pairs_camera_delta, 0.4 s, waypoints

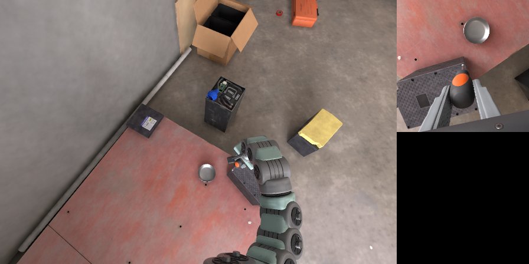R 196 139 909, 0 36 93, -58 -76 29, 34. Base. Head -26 69. Camera 1298, 0 -36 -93

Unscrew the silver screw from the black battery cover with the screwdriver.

position x=+0 y=+0 z=+0 rotation rx=-0.3 ry=+17.3 rz=+44.4 grip=-10 | base forward=+0 left=+0 turn_left=+0.0
